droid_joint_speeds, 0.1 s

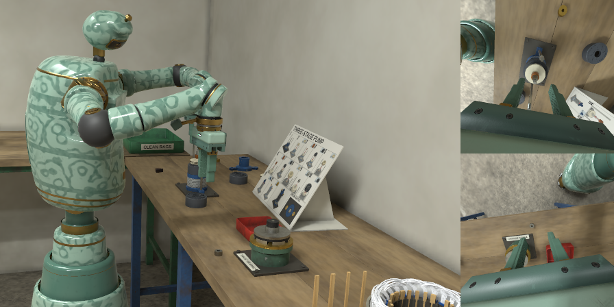R joints 67 76 -45 101 138 -137 -128, 421 -462 1064, -1 1 -100, -38 93 1, 42. L joints 106 39 -94 118 -117 107 -29, 407 136 1045, 0 0 -100, 96 28 0, 49. Torso joints 340. Base. Camera 381 -1840 1412, 7 98 -20, 100 -6 5

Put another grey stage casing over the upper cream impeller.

[-0.01, 0.01, 0.01, 0.00, -0.01, 0.01, -0.02, 0.61, 0.22, 0.17, -0.10, -0.46, 0.10, 0.11, -0.68, 0.33, 0.000, 0.000, 0.000, 0.00]
